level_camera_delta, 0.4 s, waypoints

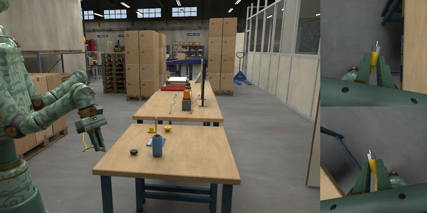R -232 358 843, 30 94 -17, -52 1 -85, 13. L -471 358 1553, 13 93 34, 93 0 -36, 13. Base. Camera 1406, 0 23 97, 100 1 0

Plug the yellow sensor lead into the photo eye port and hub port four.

R501500500500500500487 L501500500500500500487 B510585380
